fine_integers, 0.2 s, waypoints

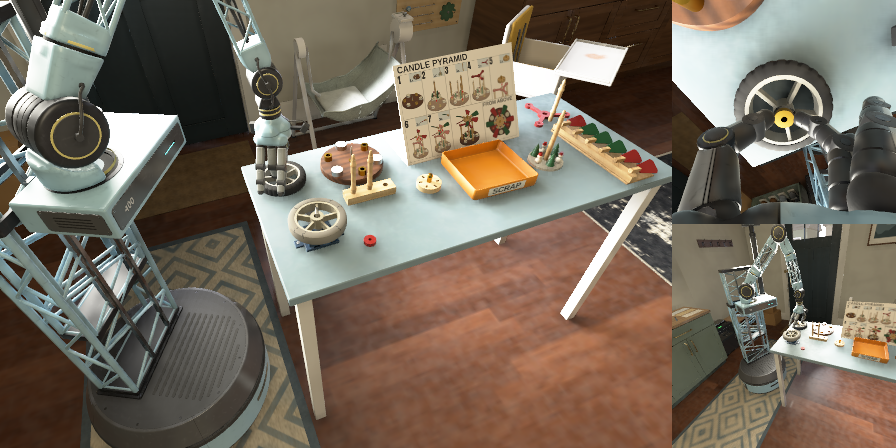R 380 338 51, 3 -4 -100, -3 -100 4, 25, tips 0 -25 175, 30 108 170, 0 23 178, -30 102 174. Base. Camera 696 -636 803, -11 70 -70, 99 13 -3
38017,33791,5092,31050,-429,496,2473,0,-2490,17522,3035,10830,17012,0,2313,17835,-3034,10194,17365,0,0,0

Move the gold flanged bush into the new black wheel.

38035,33771,5432,31070,-438,947,2443,0,-2586,17472,3034,10897,16938,0,2329,17808,-3034,10414,17310,25,3,0
